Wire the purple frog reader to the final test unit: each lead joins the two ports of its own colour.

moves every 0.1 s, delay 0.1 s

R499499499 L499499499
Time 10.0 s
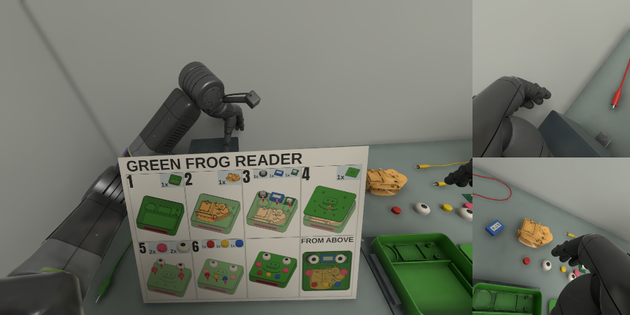C541 R588569295500600500535500594096t515488623i521606624m504606625r487607622l472604602e631552222 L493584371500600500465500406096t515512623i521394624m504394625r487393622l472396602e427582320 E521533

L497498499
L492497499
L485496498
L477494497
L468492497
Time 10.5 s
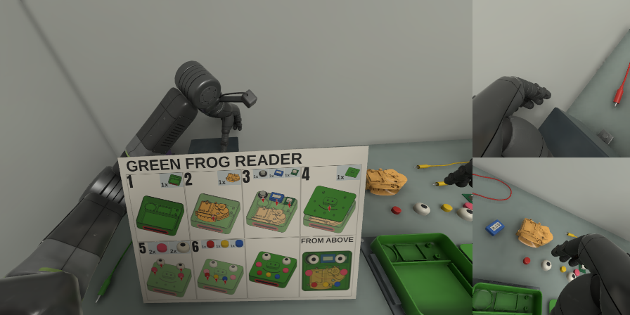C541 R588569295500600500535500594096t515488623i521606624m504606625r487607622l472604602e631552221 L491584371500600500465500406096t515512623i521394624m504394625r487393622l472396602e425582319 E521533

L461490497
L456489496
L455489496
L459489496
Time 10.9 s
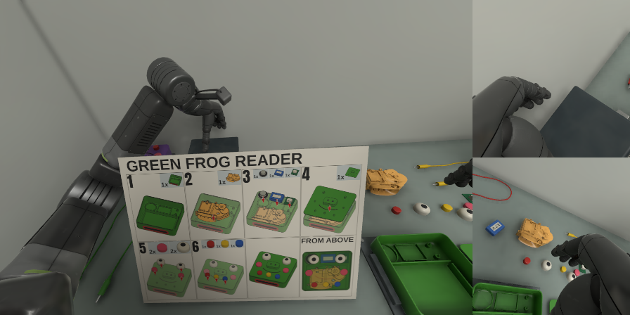C541 R588569295500600500535500594096t515488623i521606624m504606625r487607622l472604602e631552221 L479581370500600500465500406096t515512623i521394624m504394625r487393622l472396602e415581316 E521533

L464491497
L473493497
L481495498
L489497498
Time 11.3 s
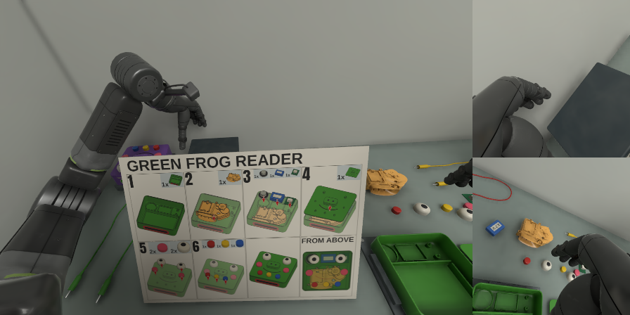C541 R588569295500600500535500594096t515488623i521606624m504606625r487607622l472604602e632552222 L463578369500600500465500406096t515512623i521394624m504394625r487393622l472396602e406579311 E521533

hold
hold
hold
hold
hold
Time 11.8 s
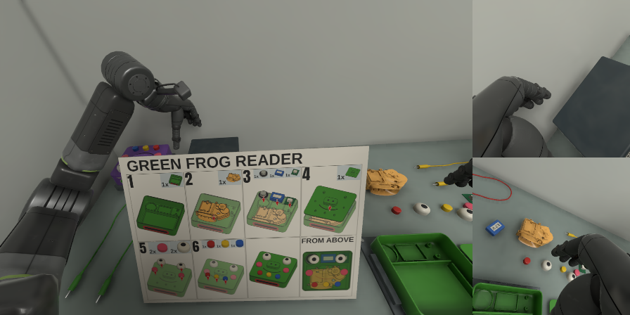C541 R588569295500600500535500594096t515488623i521606624m504606625r487607622l472604602e632552222 L461577368500600500465500406096t515512623i521394624m504394625r487393622l472396602e404579310 E521533

L500498499
hold
L500498499
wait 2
R500498499 L500498498
R500495499e499498500 L500494498e499495499
R500489498e498494500 L499488498e500490498
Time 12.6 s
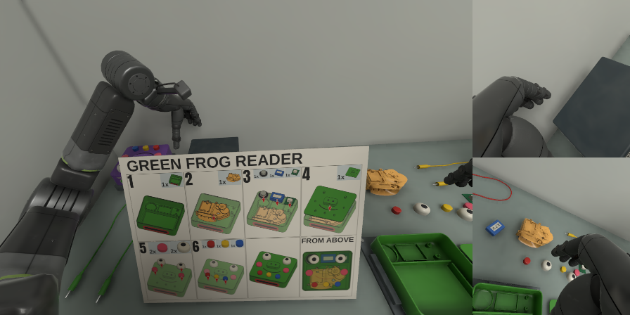C541 R588569295500600500535500594096t515488623i521606624m504606625r487607622l472604602e632552222 L461577368500600500465500406096t515512623i521394624m504394625r487393622l472396602e404579310 E521533

R499482498501500500500e497488499 L499481498501500500500e501483496
R499477497e496482497 L499476498e502479495
R500472498e496477498 L500472498e503474496
R500470498e496476499 L500470499e504473497
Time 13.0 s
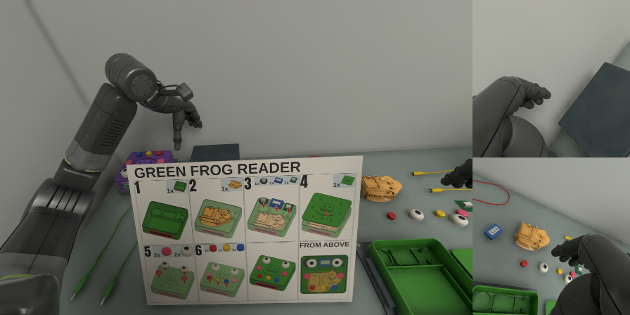C540 R589568298500600501535499594096t515488623i521606624m504606625r487607622l472604602e632554224 L462577371500600501465500406096t515512623i521394624m504394625r487393622l472396602e405579312 E521533

R500471499e496476500 L500471499e504474497
R500476500e496477498 L500475500e503476496
R500478500e497478497 L500478499e502477495
R500477499e497477497 L500478499e502477495
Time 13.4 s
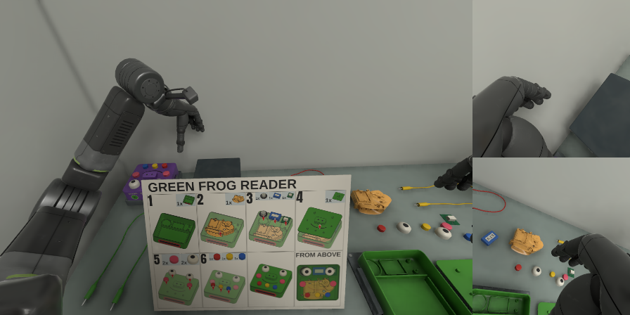C537 R591568303500600501535500594096t515488623i521606624m504606625r487607622l472604602e632555229 L464576377500600500465500406096t515512623i521394624m504394625r487393622l472396602e409579317 E521533

R500475499e497476497 L500475499e502475496
R500476499e497476498 L500475500e502475496
R500476499e497476498 L500475499e502476496
R500475500e497476498 L500476499e502476496
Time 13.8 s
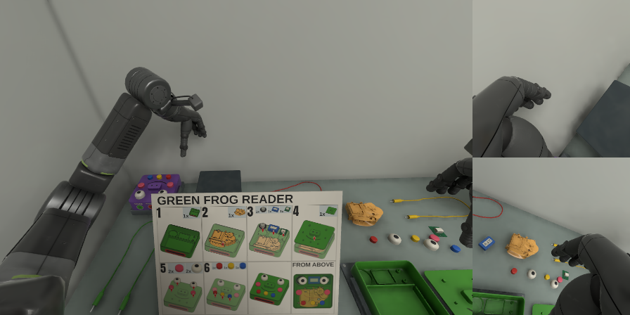C535 R593570307500600501535500594096t515488623i521606624m504606625r487607622l472604602e632557232 L466578381500600500465500406096t515512623i521394624m504394625r487393622l472396602e412580320 E521533

R500476499e498475498 L500476499e501476496
R499477499e498477498 L500477499e501476497
R500476499e498476499 L500476500e502476498
R500477499e498477499 L500477499e502477498
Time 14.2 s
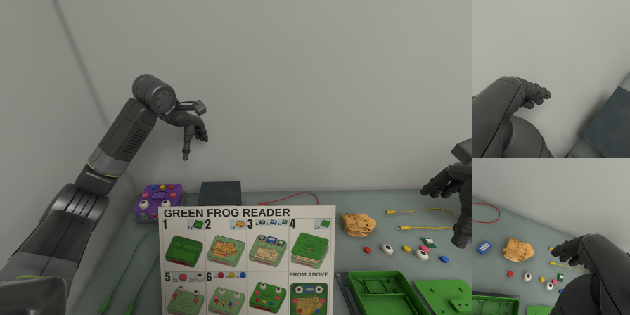C534 R594571311500600500535500594096t515488623i521606624m504606625r487607622l472604602e633558234 L467579384500600500465500407096t515512623i521394624m504394625r487393622l472396602e413581322 E521533

R500477499e498477499 L500476499e502477498
R500478499e498477499 L500477499e502477498
R500476500500500500500e499476500 L500477499e502477498
R500479499e499477499 L500479499e501478498
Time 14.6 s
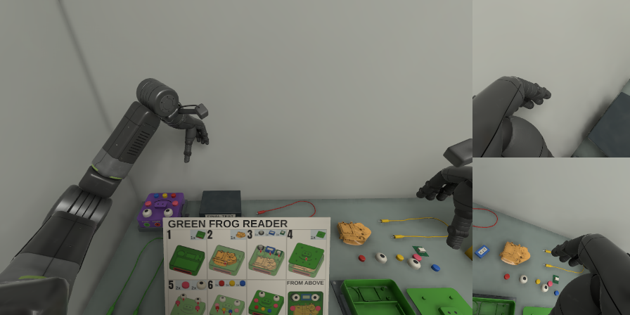C533 R595572313500600500535500594096t515488623i521606624m504606625r487607622l472604602e633559236 L468580387500600500465500406096t515512623i521394624m504394625r487393622l472396602e415582323 E521533

R500484499e499481499 L500483499e501482498
R500490498 L500489499
hold
L499498499499500500500
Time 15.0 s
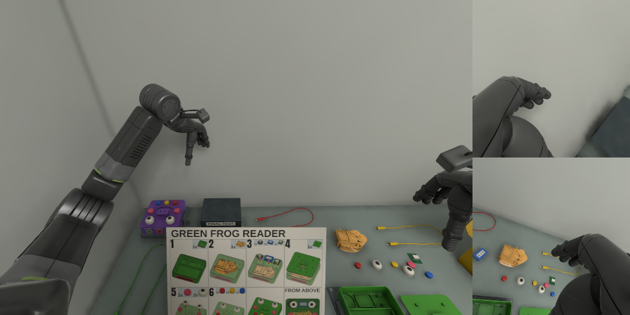C533 R596574314500600500535500594096t515488623i521606624m504606625r487607622l472604602e633560236 L469582388500600500465500406096t515512623i521394624m504394625r487393622l472396602e416583323 E521533

hold
hold
L500499499
hold
E492512
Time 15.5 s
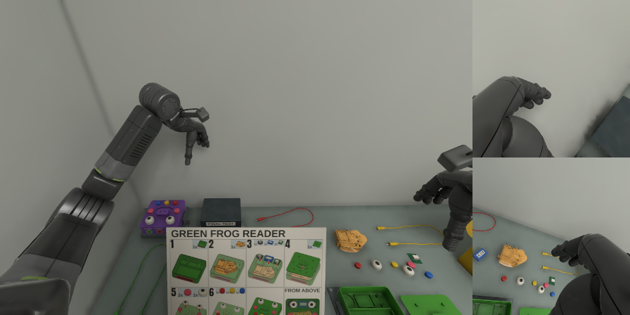C533 R596574314500600500535500594096t515488623i521606624m504606625r487607622l472604602e633560236 L468582388500600499465500406096t515512623i521394624m504394625r487393622l472396602e416583324 E521533

R500498499 E474539
E451572
E434597
E429603
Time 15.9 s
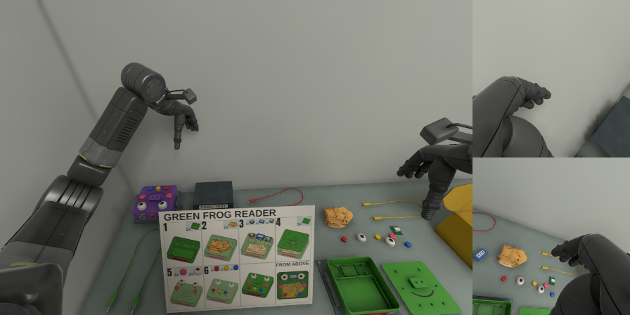C540 R588571323500600500528500596096t515488623i521606624m504606625r487607622l472604602e632557248 L456580386500600500472500404096t515512623i521394624m504394625r487393622l472396602e409580317 E516540

E440587
E461556
hold
hold
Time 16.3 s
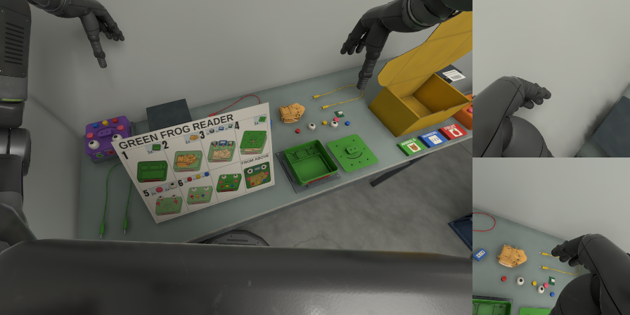C561 R561565348500600500501500600096t515488623i521606624m504606625r487607622l472604602e623551287 L417573374500600500498500400096t515512623i521394624m504394625r487393622l472396602e389574296 E501562

hold
hold
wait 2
R494500498499499500500t500503501i500497501m500497500r500497500l500498501
R486502497498497500500t500508501i500492501m500491500r500491500l500494503
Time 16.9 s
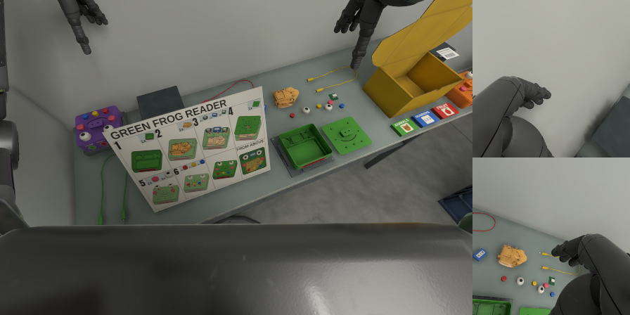C564 R558564350500600500499500600096t515488623i521606624m504606625r487607622l472604602e622550291 L413573372500600500501500400096t515512623i521394624m504394625r487393622l472396602e388573293 E500564

R475506496496495499500t500512501i500489501m500488500r500488500l500492504
R465508495495493499500t500512500i500488500m500488500r500488500
R452511494493491499500t500511500i500489500m500488500r500488500l501495502
R443514493492489499500t500512500i500489500m500488500r500488500l501492503
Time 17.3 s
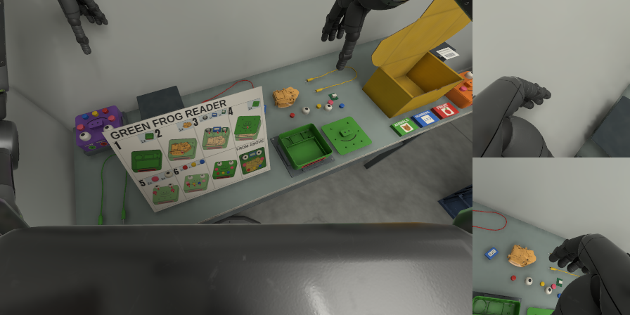C564 R550567349501600496493504600078t515500624i521593626m504594625r488594622l472597606e617550296 L413573372500600500501500400096t515512623i521394624m504394625r487393622l472396602e387573293 E500564

R437516492491487498500t500513500i500489500m500488500r500488500l500488503
R435517491491487498500t500512500i500489500m500488500r500488500l500485502
R435516491491487498500t500501500i500497500m500497500r500495500l500491500
R435516491491487498500t501512498i500493499m500497499r500495500l500493499
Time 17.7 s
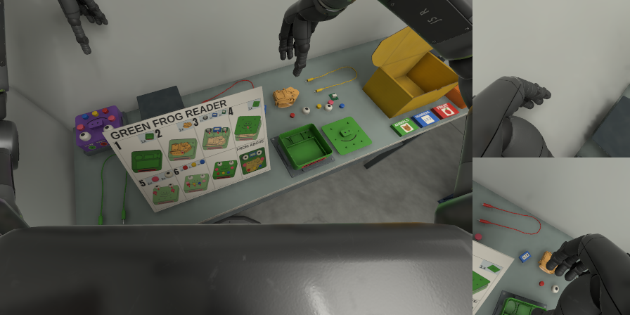C564 R530572346504599486480515597052t515514624i521580626m504580625r488580622l472585610e601551310 L413573372500600500501500400096t515512623i521394624m504394625r487393622l472396602e388573293 E500564

R435516491491487497500t500499500i500497500m500497500l500501500 L501498498
R434517491492487497500t500503500i500496500m500496500l500497500
R436516492492487497500t501513498i500493499m500496500
R435517491492487497500t503532491i500483496m500492498e438493512
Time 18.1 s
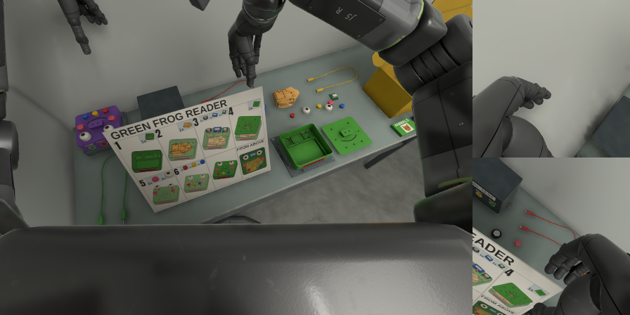C564 R502579342513596474463529588040t515519624i521574625m504574625r488573622l472578609e579552320 L413573372500600500501499400096t515512623i521394624m504394625r487393622l472396602e388573293 E500564

R437516491492487496500t499500500i500499500m500499500e439491507
R440515491493488496500t498486503i500507502m500502501e439493502
R447514492494489497500t498482504i500510502e444491499 Le501502500
R457511493495491498500e454484496 Le501502501
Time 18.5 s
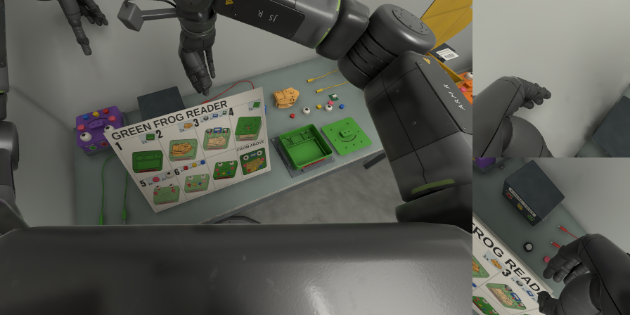C564 R478587339523591466450541576026t515529623i521568625m504571625r488573622l472575609e555550323 L413573372500600499501499400096t515512623i521394624m504394625r487393622l472396602e388574293 E500564

R470508496497494498500e467482495 Le501502502
R481503497498497499500e478484495
R491501498e488491497 Le500500500
hold
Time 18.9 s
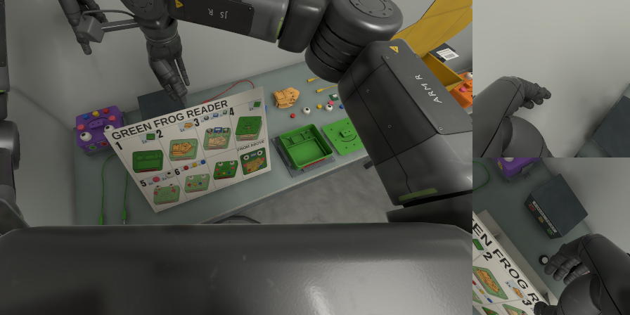C564 R464589337530588463445547569036t515521624i521573625m504572625r488573622l472575609e541543322 L414572372500600500501500400096t515512623i521394624m504394625r487393622l472396602e389573293 E500564

hold
hold
hold
R501498499500499500500
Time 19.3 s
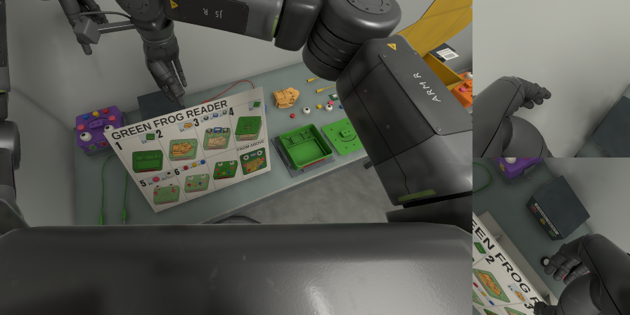C564 R463590337530588463445547569036t515521624i521573625m504572625r488573622l472575609e540543321 L414573372500600500501500400096t515512623i521394624m504394625r487393622l472396602e388574293 E500564

R501499499t500503500i500497500m500497500r500497500l500497500
R502502498t501504500i500498500m500499500r500495500l500496500
R504506496t501513498i500493499m500496499r500494500l500494500e504498500
R506511494501501501500t500503500i500496500m500495500l500496500
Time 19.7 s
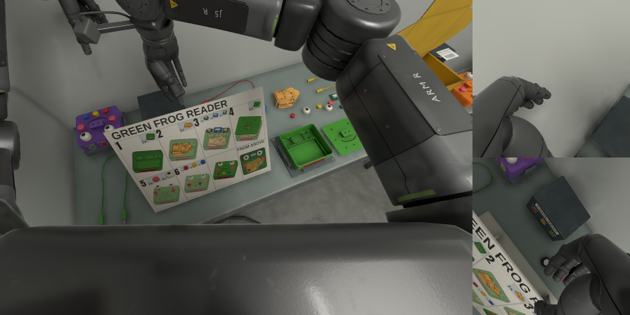C564 R463591337530588463444548568032t515524624i521571625m504571625r488570622l472572609e540543321 L414573372500600500501500400096t515512623i521394624m504394625r487393622l472396602e389574293 E500564

R508515493t500504500i500494500m500492500r500495500l500495500
R508517492t500504501i500493500m500493500r500496500l500496500
R508517492500501500500t500507499i500496499m500499499r500495500l500495500
R506515493t500499500i500499500m500498500r500498500l500498500
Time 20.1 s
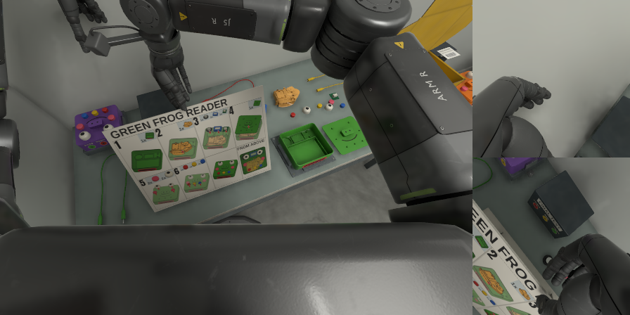C564 R465595335529589464444546569017t515531624i521563625m504563625r488564622l472566609e544543322 L414572372500600500501500400096t515512623i521394624m504394625r487393622l472396602e389573294 E500564

R505511494t500502500i500497500m500496500r500495500l500495500
R504508495i500497501
R503505496i500496500m500496500
Ri500499500m500499500
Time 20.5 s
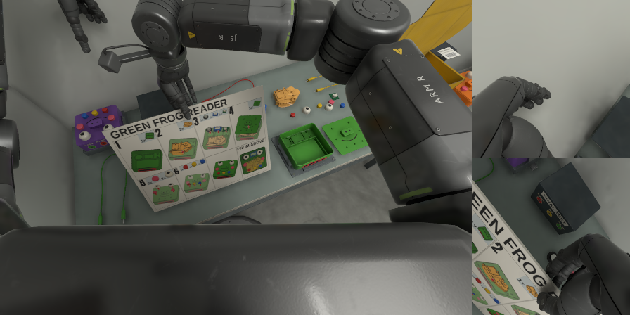C564 R467600333529588464445547569010t515534624i521559625m504559625r488559622l472561609e546546322 L414572372500600500501500400096t515512623i521394624m504394625r487393622l472396602e389573294 E500564

Rt501513496i500493498m500496499
Rt502525490i499487495m500494497l500498500
Rm500494497r500495500l500495500
Rt503526487i499484493m500494497
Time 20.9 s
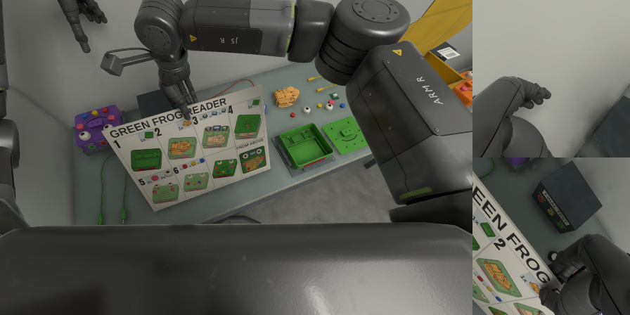C564 R467601333529588464445547569001t516540623i521555625m504556624r488558622l472560609e546546323 L414572372500600500501500400096t515512623i521394624m504394625r487393622l472396602e389573294 E500564

Ri499483492
Rt503525487i499482492m501495498r500497500l500498500
Rt503525487i500481492m501494498l500498500
Rt502519492i501485494m501496499
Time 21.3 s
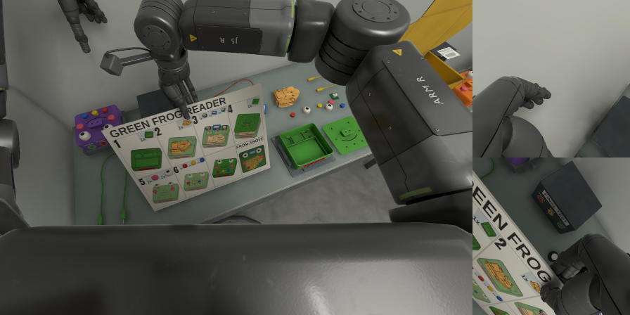C564 R467601333529589464445547569000t516543622i519556625m504553623r488552622l472554609e546546323 L413572372500600500501500400096t515512623i521394624m504394625r487393622l472396602e388573294 E500564

Rt502516493i502486495m500497499
Rt501516493
Rt501520491i500485494m500496498
R501499497t501525488i499482492m500495498
R503498495501500501500t501526486i499481491m500494497
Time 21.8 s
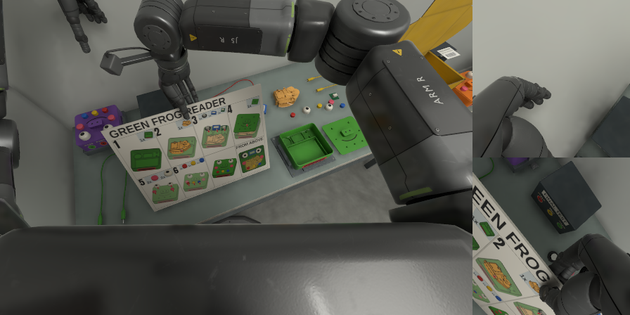C564 R467601333529589464445547569000t517542622i520555625m504553624r488551622l472553609e546546323 L414572372500600500501500400096t515512623i521394624m504394625r487393622l472396602e388573294 E500564

R505496491502500502500t501523489r500499500l500499500
R507493487504500503500t500516493i501485494m501495498
R508490482506500505500t496521490i494485493
R509487478507500506500t496524488i495483492m500495498
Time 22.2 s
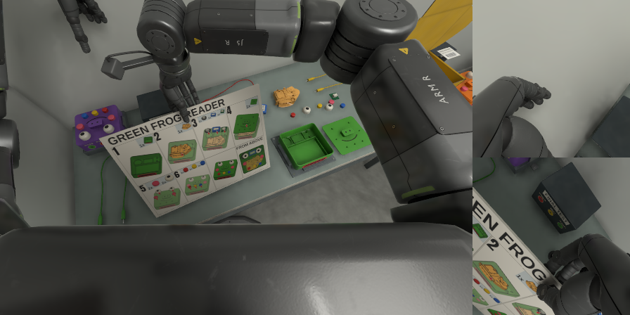C564 R468600330527590466444544571000t520542623i525555625m504552623r488551622l472553609e549545323 L414572372500600499501499400096t515512623i521394624m504394625r487393622l472396602e389573294 E500564

R510484475507500507500t499526486i498480490m500493496
R510480475507500506500i497480491
R510475475507500506500i494482491r501495497
R509471478506500505500i497481491m501492496r501493497
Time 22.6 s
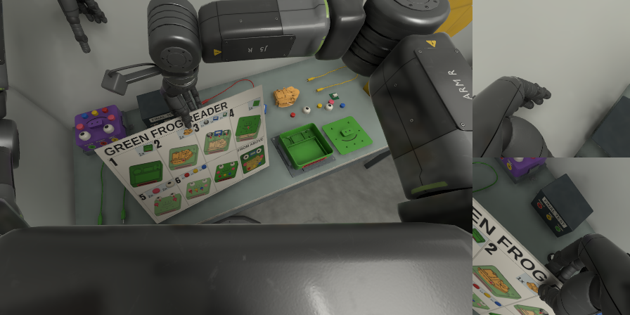C564 R471595322520595475441532574000t518543622i522555625m504553624r487552623l472552609e556542323 L414572372500600500501500400096t515512623i521394624m504394625r487393622l472396602e388573294 E500564

R510466482504501504500
R511462486502501502500t498526486i497479490r500499499
R515461490501503501500i495481491r500499499
R521460493501504500500
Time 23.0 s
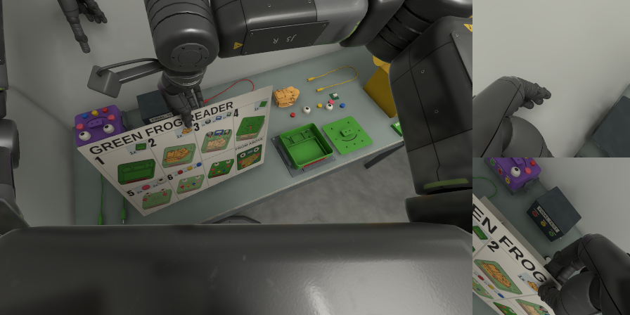C564 R475583315514597481440523577000t518542623i524554625m505552624r487550621l472552609e561535322 L413572372500600500501500400096t515512623i521394624m504394625r487393622l472396602e388573294 E500564

R529463496500507500500t499526487r501496499
R537465498500509500500
R546468500499512500500
R554470501500514500500t498526487i498480490r500499499
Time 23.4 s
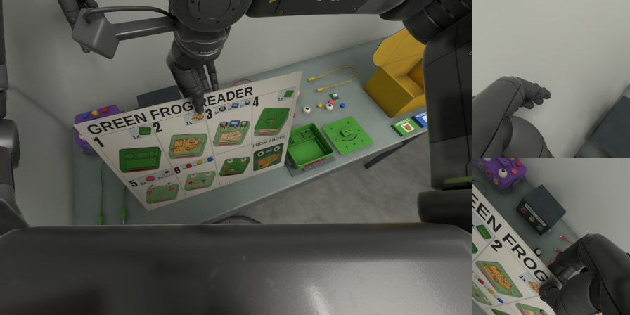C564 R484569314512597481447522582000t517542623i521555625m505552624r488549621l472552609e569527320 L413572372500600500501500400096t515512623i521394624m504394625r487393622l472396602e389573294 E500564

R560472502499515499500
R562473502500516499500
R562474502500516499500t498527486i496481491r501496498
R562474502500517500500e551491468
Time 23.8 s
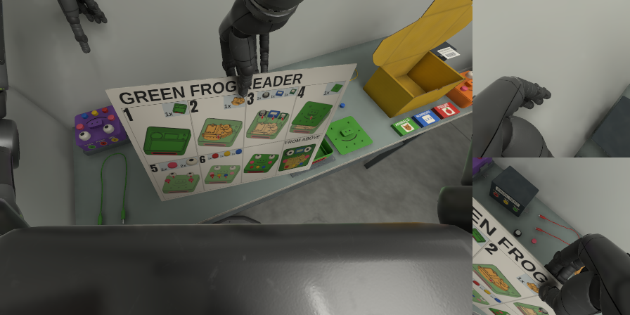C564 R506559314508597479464523591000t517541623i524554625m505553624r487551622l472552609e588523313 L413572372500600500501500400096t515512623i521394624m504394625r487393622l472396602e388573294 E500564

R562474502499517500500e551488461
R563473502499516499500e548489458
R563473502500516499500i502479490m500492496r500499500e543491455
R563473502500516499500e539495455
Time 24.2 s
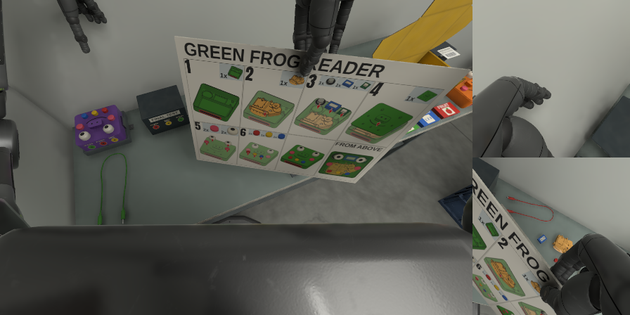C564 R529549316503597477485523596000t515542623i517555625m505552624r488547620l472552609e607520299 L413572372500600500501500400096t515512623i521394624m504394625r487393622l472396602e388573294 E500564

R563474502500517500500e535496453
R562473502500516500500r501500500e530498455
R562473503500516500500e525498457
R561474502500516499500i499480490r500497499e519498461
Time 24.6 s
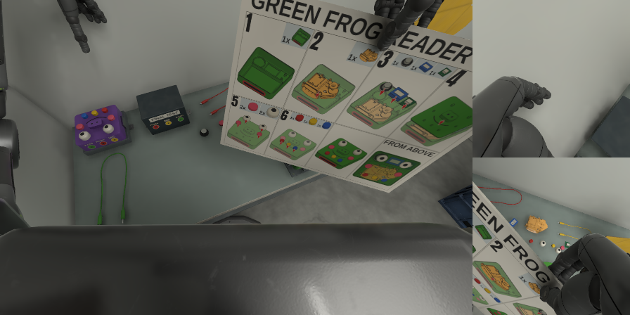C564 R553540317498597477506523597000t516542623i520555625m504552624r488550622l472552609e622518281 L413572372500600500501500400096t515512623i521394624m504394625r487393622l472396602e388573294 E500564

R561474502500517499500e515497463
R561474502500517499500e512498467
R559474502500516499500m501492495r500499499e509500474
R554476501500514499500e506498478
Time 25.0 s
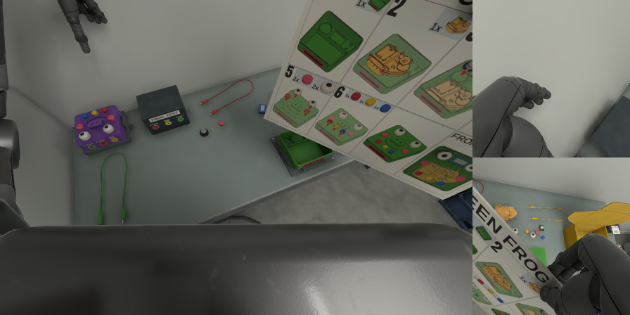C564 R576530318493597478527523593000t516542623i521555625m504552624r487550622l472552609e628518267 L413572372500600499501499400096t515512623i521394624m504394625r487393622l472396602e388573294 E500564

R546480501500512499500e503494480
R538482501500511499500t500526487r501497499e501490481
R528486501500508499500e499491486
R519489501500506499500e499493491
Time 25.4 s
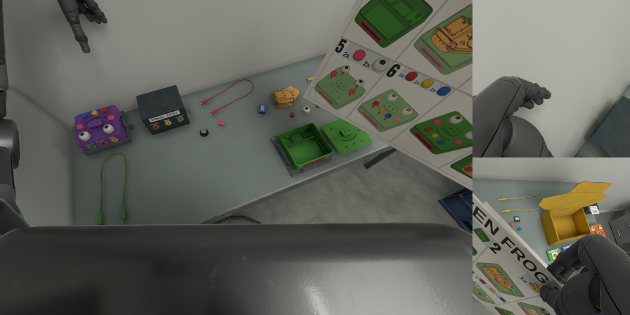C564 R595523319489597479543523587000t516542623i521555625m505553624r487550622l472552609e630517258 L413572372500600500501500400096t515512623i521394624m504394625r487393622l472396602e387573294 E500564

R511493500e499496495
hold
hold
hold
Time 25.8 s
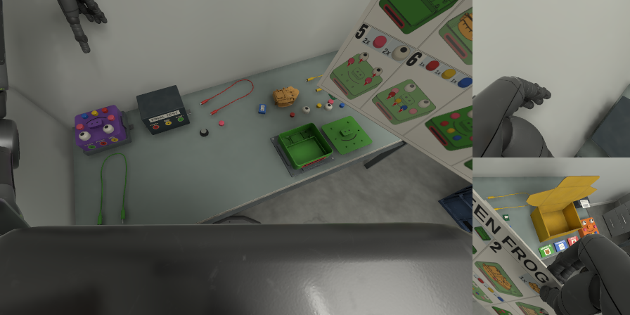C564 R601520319489597480548523585000t516542623i521555625m505552624r487550622l472552609e629515256 L413572372500600500501500400096t515512623i521394624m504394625r487393622l472396602e388573294 E500564

R499498499
hold
R499498499
R498497499
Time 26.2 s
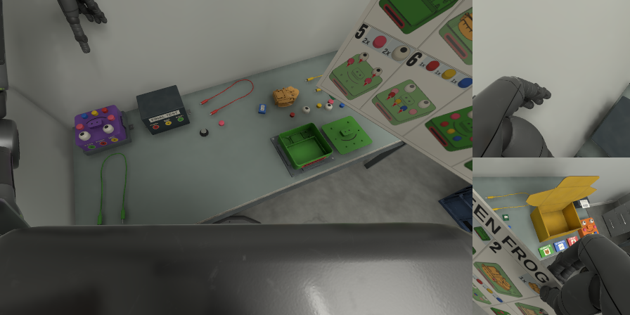C564 R601520319489597480548523585000t516542623i521554625m505552624r487550622l472552609e629514256 L413572372500600500501500400096t515512623i521394624m504394625r487393622l472396602e388573294 E500564

hold
hold
hold
B500499500
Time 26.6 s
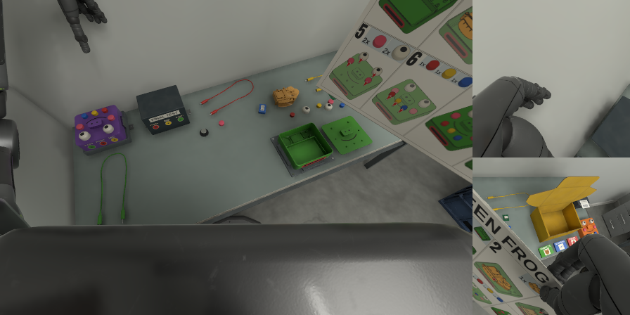C564 R601520319489597480548523585000t516542623i521554625m505552624r487550622l472552609e629514256 L413572372500600500501500400096t515512623i521394624m504394625r487393622l472396602e388573294 E500564

B501492500
Rm500491495r500499499 B502478500
B504464500
B505455500
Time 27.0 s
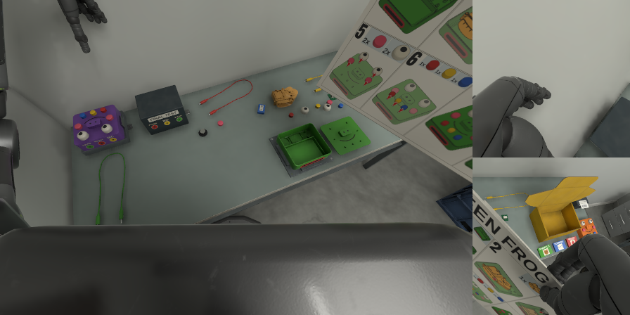C563 R601519319490597480548523585000t516542623i521554625m505552624r487550622l472552609e632514256 L414572372501600500501500400096t515512623i521394624m504394625r487393622l472396602e390573294 E500564

Rr501496498 B505453500
B504459500
B503472500
Rr500498500 B502488500
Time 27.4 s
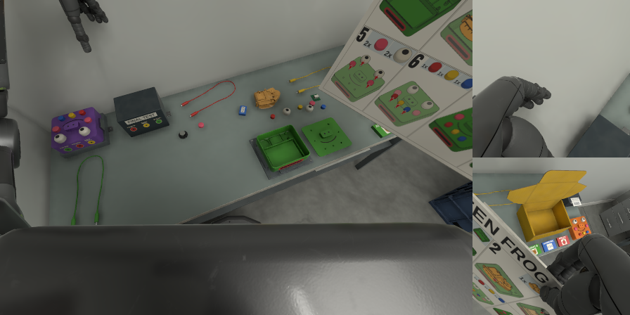C564 R601521319488597480548524585000t516542623i521554625m504552624r488550621l472552609e627514256 L413571372499600500501500400096t515512623i521394624m504394625r487393622l472396602e386573294 E500564

B505493493
B512488482
Rr500501500 B521476468
B529465456
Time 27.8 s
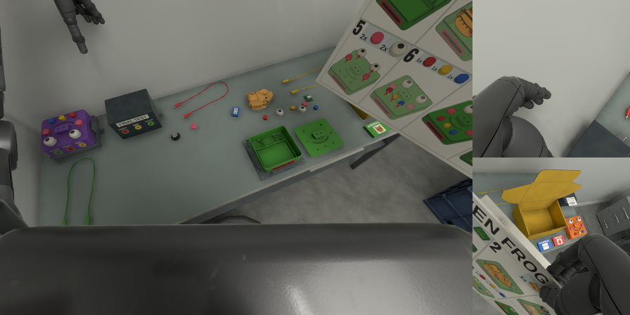C563 R599518319490598480548522585000t516541623i521554625m504552624r487550622l472552609e631513258 L412572373501600500501500400096t515512623i521394624m504394625r487393622l472396602e389573295 E500564

Rr501498499 B535455446
R511503505500501501500r501495498l501498499 B539450440
R500498499 B541448437
B539450439
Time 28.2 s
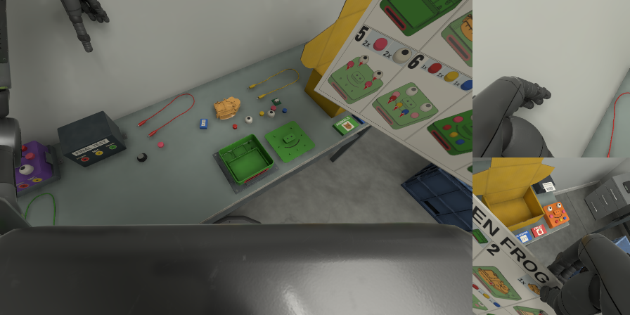C564 R602521320488597480548524585000t515541623i521554625m504553624r487551622l472552609e630515256 L414572373500600500501500400096t515512623i521394624m504394625r487393622l472396602e388573294 E500564

Rr500499499 B536454443
B531461451
B526469460
Rr501497499 B518478472
